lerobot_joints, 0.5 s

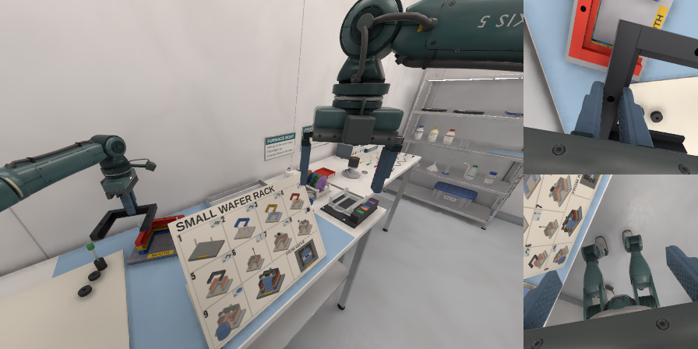R joints 133 20 -102 86 -50 97 -116, 413 -55 376, 0 0 -100, 0 -100 0, 110. L joints 99 67 -95 67 92 -95 -61, 484 531 172, -1 0 -100, -87 -50 1, 17. Torso joints 410. Base. Camera 119 20 520, 88 19 -44, 21 -98 0
{"right_j1.pos": 133.4, "right_j2.pos": 19.9, "right_j3.pos": -102.3, "right_j4.pos": 86.2, "right_j5.pos": -50.0, "right_j6.pos": 96.6, "right_j7.pos": -115.8, "right_grip.pos": 100, "left_j1.pos": 99.2, "left_j2.pos": 67.3, "left_j3.pos": -95.1, "left_j4.pos": 66.6, "left_j5.pos": 92.0, "left_j6.pos": -95.0, "left_j7.pos": -60.7, "left_grip.pos": 15, "t1.pos": 410.3, "forward.pos": 0.0, "left.pos": 0.0, "turn_left.pos": 0.0}

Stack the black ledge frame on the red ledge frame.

{"right_j1.pos": 133.4, "right_j2.pos": 19.9, "right_j3.pos": -102.3, "right_j4.pos": 86.2, "right_j5.pos": -49.9, "right_j6.pos": 96.7, "right_j7.pos": -115.8, "right_grip.pos": 100, "left_j1.pos": 97.0, "left_j2.pos": 49.6, "left_j3.pos": -95.5, "left_j4.pos": 44.0, "left_j5.pos": 93.5, "left_j6.pos": -93.2, "left_j7.pos": -69.1, "left_grip.pos": 0, "t1.pos": 410.0, "forward.pos": 0.0, "left.pos": 0.0, "turn_left.pos": 0.0}
